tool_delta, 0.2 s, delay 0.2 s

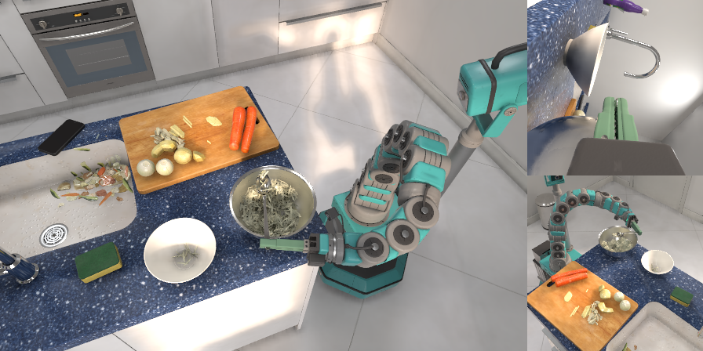R 1 726 366, -100 -1 7, 0 -98 -19, 1. Camera 1695, 0 79 61, 100 0 0

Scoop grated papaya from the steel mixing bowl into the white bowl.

R500500500500500500499
